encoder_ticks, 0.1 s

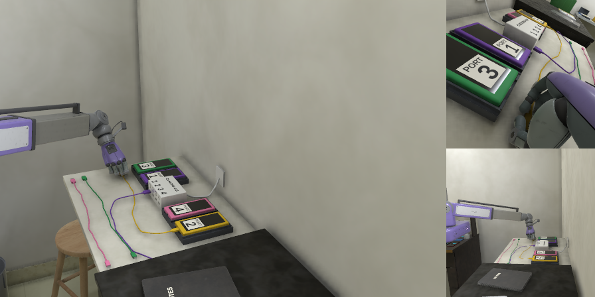R joints -43 77 257 -36 -95 141, 642 383 0, 26 0 -97, 0 -100 0, 0, tips 18 38 104, 19 58 104, 6 36 87, -9 31 79, -18 32 70. Torso joints 704. Base. Camera 263 -1152 781, 42 82 -39, 89 -45 3
1557,2927,257,1642,970,3651,0,18,38,104,19,58,104,6,36,87,-9,31,79,-18,32,70,704,0,0,2048

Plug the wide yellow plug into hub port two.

1547,2927,246,1645,964,3658,0,17,37,104,19,59,104,6,36,87,-9,30,78,-18,32,71,704,0,0,2048
